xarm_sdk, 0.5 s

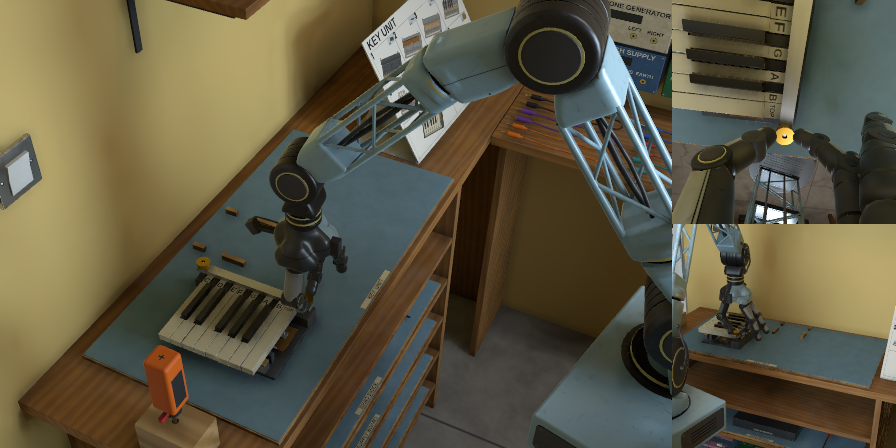R 625 232 85, 0 0 -100, 32 -95 0, 20, tips 0 -22 175, 30 106 172, 0 21 178, -30 95 177. Camera -124 1021 1223, 49 -57 -67, -76 -65 0
arm.set_servo_cartesian([625.4, 231.6, 85.1, 179.9, -0.2, 18.9])
arm.set_gripper_position(110)
arm.move_thumb(0.0, -21.6, 175.3)
arm.move_index(30.3, 105.7, 171.8)
arm.move_middle(0.0, 21.4, 177.9)
arm.move_ring(-30.3, 94.5, 176.6)

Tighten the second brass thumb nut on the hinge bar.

arm.set_servo_cartesian([627.2, 233.0, 86.1, 180.0, 0.0, -25.7])
arm.set_gripper_position(28)
arm.move_thumb(0.0, -15.9, 173.1)
arm.move_index(30.3, 109.1, 169.8)
arm.move_middle(0.0, 9.0, 174.1)
arm.move_ring(-30.3, 94.4, 176.7)
